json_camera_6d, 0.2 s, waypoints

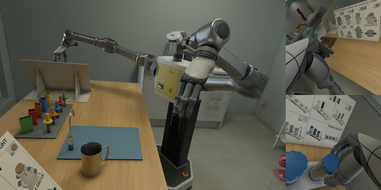R -668 -251 1539, -10 92 39, -44 31 -85, 66, tips 12 10 134, 25 92 136, 7 92 135, -11 43 71. L 128 30 572, -10 92 38, 48 -29 83, 104, tips 9 10 133, 25 -112 135, 6 -113 135, -11 -113 131. Base. Camera 601, 10 -92 -39
{"right": {"position": [-0.668, -0.251, 1.539], "rotation": [0.894, 0.256, -0.367, -0.435, 0.307, -0.846], "gripper": 0.066, "thumb": [0.012, 0.010, 0.134], "index": [0.025, 0.092, 0.136], "middle": [0.007, 0.092, 0.135], "ring": [-0.011, 0.043, 0.071]}, "left": {"position": [0.128, 0.030, 0.572], "rotation": [-0.869, -0.272, 0.412, 0.483, -0.291, 0.826], "gripper": 0.104, "thumb": [0.009, 0.010, 0.133], "index": [0.025, -0.112, 0.135], "middle": [0.006, -0.113, 0.135], "ring": [-0.011, -0.113, 0.131]}, "base": [0.000, 0.000, 0.000]}

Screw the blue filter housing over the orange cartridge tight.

{"right": {"position": [-0.667, -0.250, 1.538], "rotation": [0.894, 0.254, -0.369, -0.437, 0.309, -0.845], "gripper": 0.065, "thumb": [0.012, 0.010, 0.134], "index": [0.025, 0.091, 0.136], "middle": [0.007, 0.091, 0.135], "ring": [-0.011, 0.044, 0.071]}, "left": {"position": [0.128, 0.031, 0.571], "rotation": [-0.865, -0.280, 0.417, 0.490, -0.291, 0.822], "gripper": 0.104, "thumb": [0.009, 0.010, 0.133], "index": [0.025, -0.112, 0.135], "middle": [0.006, -0.113, 0.135], "ring": [-0.011, -0.113, 0.131]}, "base": [0.000, 0.000, -0.001]}
